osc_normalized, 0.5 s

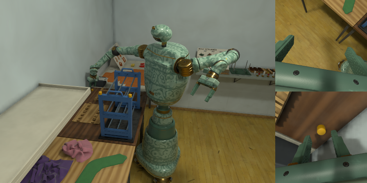R 366 -691 55, 3 -24 -97, 99 13 0, 42. L 243 527 442, 63 0 -78, -18 -97 -15, 110. Base. Camera 1157 1158 1004, -53 -71 -46, -81 59 2

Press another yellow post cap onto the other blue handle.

[0.009, -0.046, -0.216, -0.006, 0.013, 0.000, 0.23, 0.000, 0.000, 0.000, 0.000, 0.000, 0.000, -1.00, 0.000, 0.000, 0.000]
